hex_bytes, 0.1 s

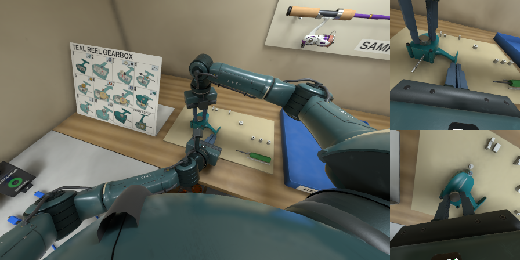R 19 418 439, 0 100 0, 97 0 25, 26. L 69 450 355, 43 34 84, 89 0 -46, 2. Base. Head -20 49. Camera 479, 0 75 66, 100 0 0

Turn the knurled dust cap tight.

8008008008008017F89FD800800800800800800F94800800800800800
